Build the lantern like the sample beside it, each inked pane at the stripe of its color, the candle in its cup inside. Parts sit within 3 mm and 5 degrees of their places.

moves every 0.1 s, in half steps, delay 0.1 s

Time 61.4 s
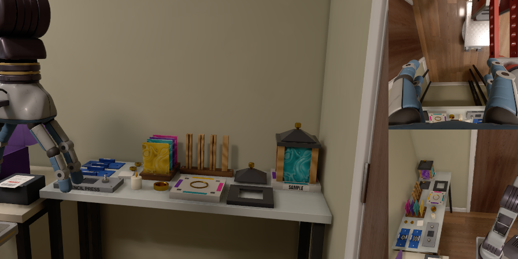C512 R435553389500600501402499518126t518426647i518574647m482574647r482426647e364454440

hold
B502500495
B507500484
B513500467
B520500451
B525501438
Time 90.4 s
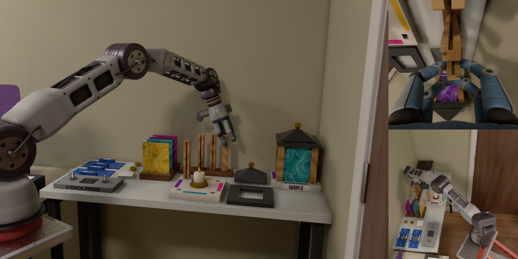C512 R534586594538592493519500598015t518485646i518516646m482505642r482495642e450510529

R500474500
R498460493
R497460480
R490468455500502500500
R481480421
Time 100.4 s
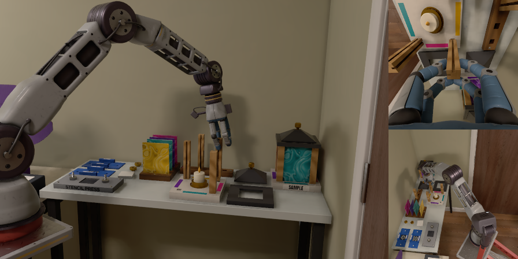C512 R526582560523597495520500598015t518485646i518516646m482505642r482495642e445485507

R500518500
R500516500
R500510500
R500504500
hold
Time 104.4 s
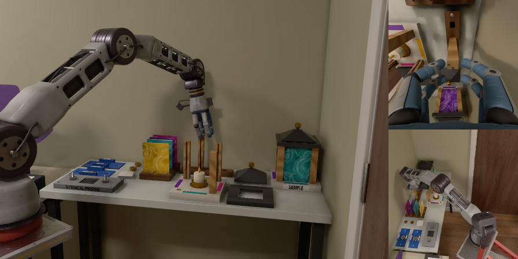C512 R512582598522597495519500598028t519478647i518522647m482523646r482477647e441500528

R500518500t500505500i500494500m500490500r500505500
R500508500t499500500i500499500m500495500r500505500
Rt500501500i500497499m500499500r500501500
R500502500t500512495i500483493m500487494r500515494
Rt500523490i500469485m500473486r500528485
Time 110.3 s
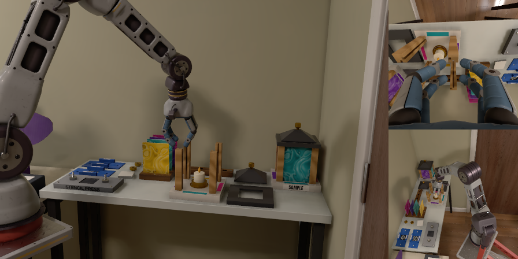C512 R489573544505597522402500522024t518480647i518520647m482519646r482481647e421462483

R468502574490564505500t500506497i500491497m500492497r500508497
R458512603490572505500t500501500i500499500m500499500r500501500
R455512612490574505500i500500501m500500501r500500501
R454512619492576506500i500502501
R457510616493576507500
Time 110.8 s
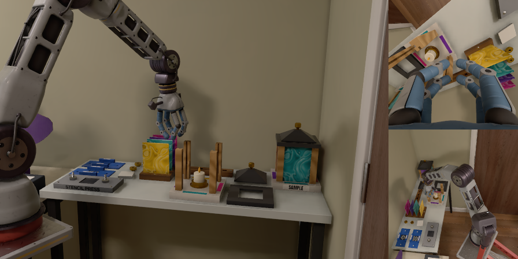C512 R481573563510599509428501569012t518486646i518514646m482514646r482486646e420466495

R459510607495574509500
R460510595496574510500
R464512579496574510500
R468516566497572511500
R477522545499560510500
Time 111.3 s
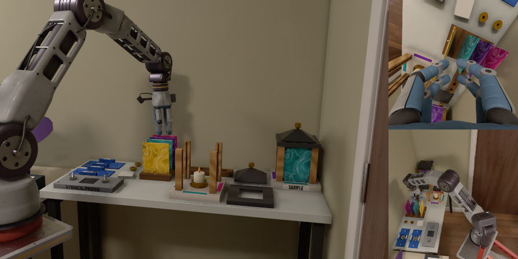C512 R471576588505600497484504599013t518485647i518514646m482515647r482486647e422477515

R485524527500546508500
R495518511502526504500
R499508504501510501500
hold
R501500499500500500500
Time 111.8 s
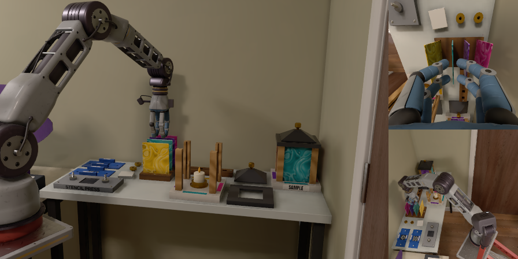C512 R467580595499600496518505598013t518485647i518514646m482515647r482486647e424482521

R501500499
R500506497501500499500
R498520496507500498500
R497532492510500498500t500504500i500497500m500496500r500504500
R497538486t500506500i500495500m500495500r500506500
R498532487504500498500m500495500r500506500
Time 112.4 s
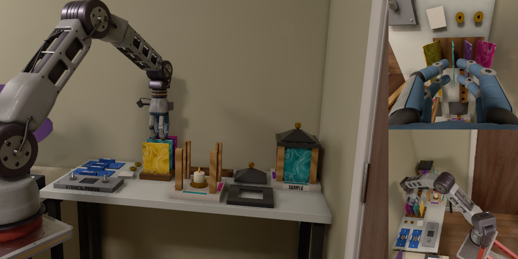C512 R467584594499600499518501598012t518486647i518514646m482514647r482487647e424481520

R498518493t500506500i500495500m500494500r500506500
Rt500505500i500495500m500494500r500505500
Rt500504500i500495500m500497500r500502500
Rt500509495i500487494m500486493r500515493
Rt500519489i500473484m500472483r500528483
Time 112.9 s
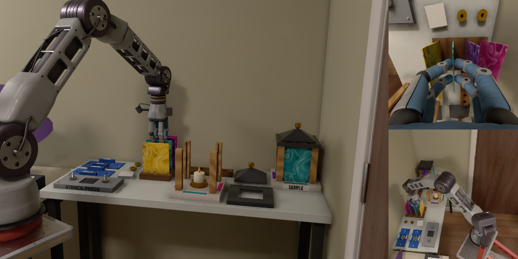C512 R467588592500600501518499598000t518493647i518508647m482508647r482493648e424481519

Rt500527482i500463473m500462472r500538471
R500498500m500463473r500537472
R500486500t500525483m500464474r500537473
R503468500t500525484i500465475r500536474
R506452497
R513444493
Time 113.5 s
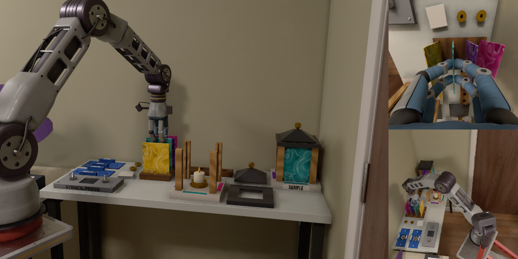C512 R467585592500600501518499598000t518495646i518507646m482507646r482495646e423480519

R528430485499502501500
R543414478
R553404470
R557402466
R560404460
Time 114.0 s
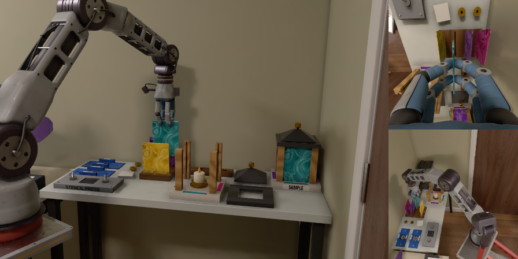C512 R475566588499600501519499598000t518495646i518507646m482507646r482495646e424476512

R561410453499502499500
R559424437
R556438421
R547464404
R539490394497502500500
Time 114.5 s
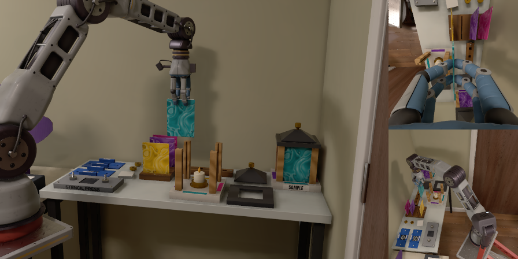C512 R489545574500600501520499598000t518495646i518507646m482507646r482495646e427472503

R535504387
R535506387
R535500393
R534498406
R526504431
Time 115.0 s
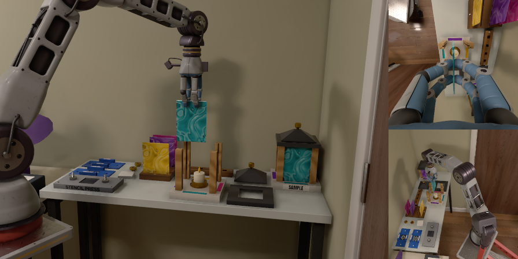C512 R499544546500600500521500598000t518495646i518507646m482507646r482495646e425466489

R516514460
R508516483
hold
hold
R499500501
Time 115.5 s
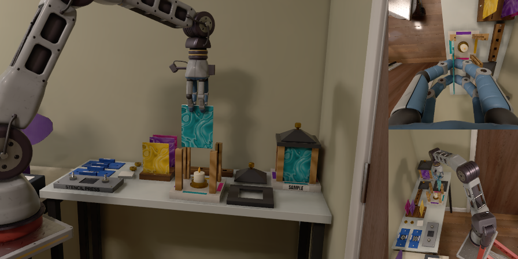C512 R503546536500600500521500598000t518495646i518507646m482507646r482495646e426465484

Ri500464474
R499502501
R500506500
R501510501
R501510501
R500512500
R499512499
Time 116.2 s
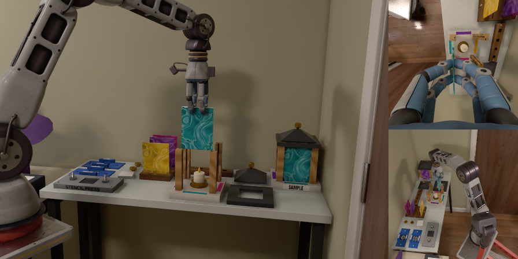C512 R503548536500600500521500598000t518495646i518507646m482507646r482495646e426465485

R500512500
hold
hold
hold
R500518500500502500500
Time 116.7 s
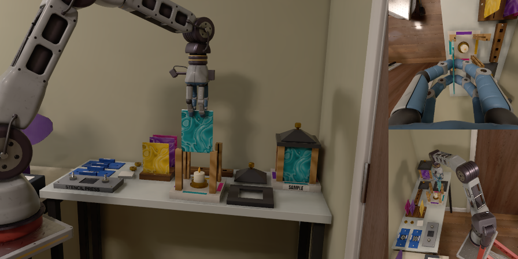C512 R503550536500600500521500598000t518495646i518507646m482507646r482495646e427465485

R500540497
R500562497
R500572497501500499500
R500588500
R500596500
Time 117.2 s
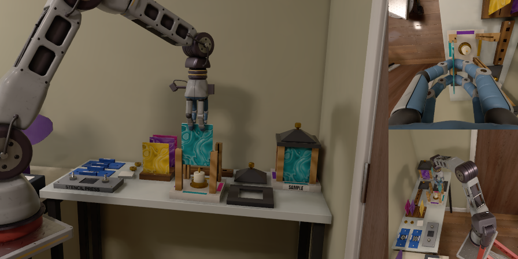C512 R503563536500600500522500598000t518495646i518507646m482507646r482495646e429466486

R499590501
R497572500
R500550500
R500536500
R500518500
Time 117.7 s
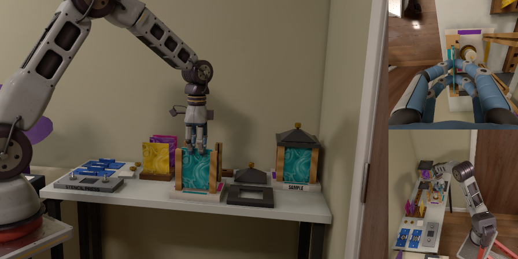C512 R503582536500600500522500598000t518495646i518507646m482507646r482495646e435470490

R500506500
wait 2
Rt500513493i500480489m500480489r500520489
R500498500t500500499i500499500m500499500r500501500
Rt500499500i500501500m500501500r500499500
hold
Rt500500499m500500499r500500499
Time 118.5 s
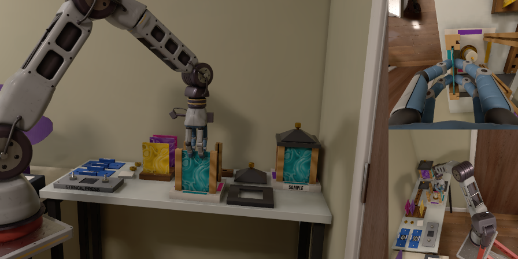C512 R503583536500600500522500598001t518492646i518509647m482509647r482492647e435471491

Ri500500499m500500499r500500499
Rt500496500i500504500m500504500r500496500
Rt500493500i500507500m500506500r500493500
Rm500505500
Rt500497500i500502500m500502500
R500488500r500499500
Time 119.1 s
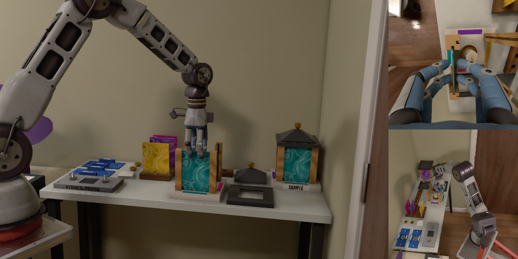C512 R503583536500600500522500598014t518485646i518515646m482514646r482486646e435471491

R500470500
R499456501
R496452507
R484462529
R469474556
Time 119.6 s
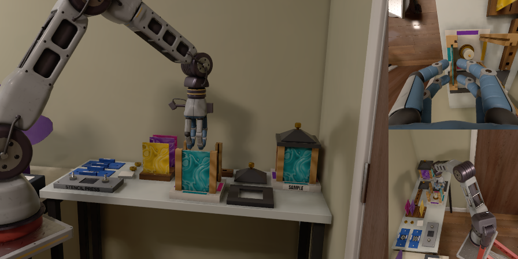C512 R502574537500600500522500598013t518485646i518514646m482514646r482485647e432469489

R454486581503498500500
R446494598
R441502606503498500500
R441508609503498500500
R442510608504498501500
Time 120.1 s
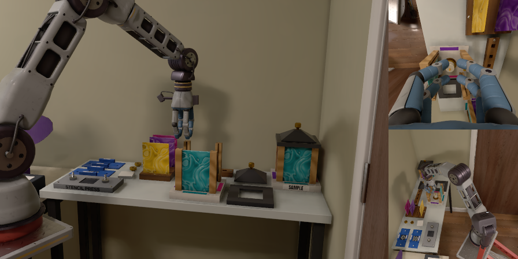C512 R490572559501600501520499598013t518485646i518514646m482514646r482485647e428470497

R444514609504498501500
R445516611504498501500
R445514611504498498500
R448514605
R449518598503498500500
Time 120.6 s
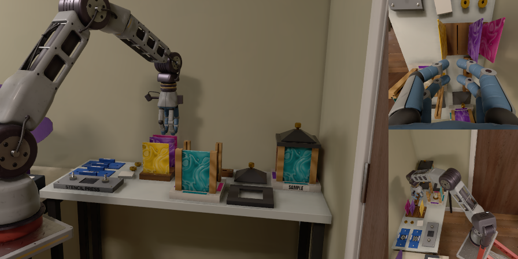C512 R476575587501600504519496598013t518485646i518514646m482514646r482485647e425476511

R461522576
R475526550
R489520526
R496510510
hold
